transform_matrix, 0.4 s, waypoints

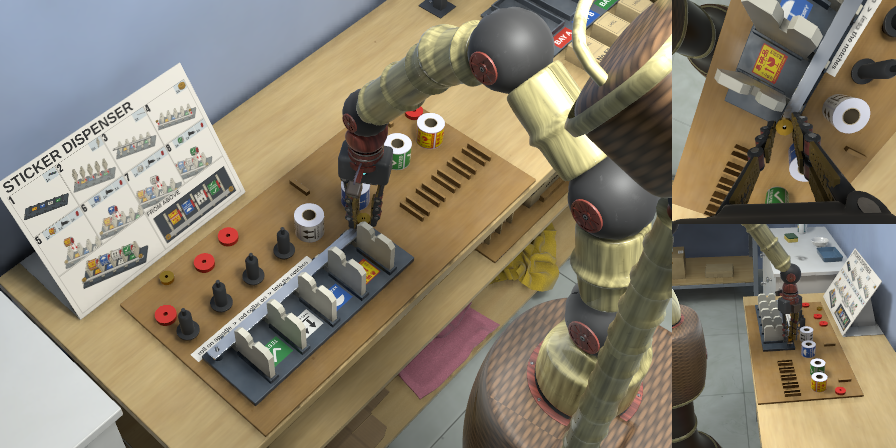R 546 -110 73, 0 0 -100, 91 41 0, 25. Base. Camera -102 821 1492, 38 -49 -79, -80 -60 -1
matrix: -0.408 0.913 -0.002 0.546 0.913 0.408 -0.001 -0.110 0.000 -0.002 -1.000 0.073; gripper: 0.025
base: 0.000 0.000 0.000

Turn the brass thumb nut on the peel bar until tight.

matrix: 0.411 0.911 0.000 0.547 0.911 -0.411 -0.006 -0.109 -0.006 0.003 -1.000 0.073; gripper: 0.040
